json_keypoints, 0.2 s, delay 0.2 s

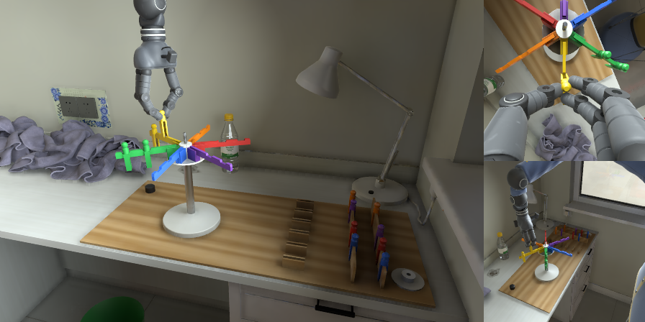R 741 -179 306, -8 -3 -100, -83 56 5, 1, tips 0 -13 175, 15 15 178, -15 5 175. Base. Camera -56 -615 558, 88 24 -41, 25 -97 -1
{"arm": {"points": [750.7, -175.3, 425.4, 749.7, -184.5, 305.3, 732.7, -173.1, 306.3], "thumb": [0.0, -13.1, 175.2], "index": [15.2, 15.4, 177.6], "middle": [-15.2, 4.6, 174.8]}, "base": [0.0, 0.0, 0.000]}

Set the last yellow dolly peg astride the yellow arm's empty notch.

{"arm": {"points": [749.9, -175.3, 392.5, 748.8, -184.1, 272.4, 731.7, -173.7, 273.5], "thumb": [0.0, -7.2, 172.4], "index": [15.2, 4.9, 173.7], "middle": [-15.2, 4.7, 174.5]}, "base": [0.0, -0.1, 0.000]}
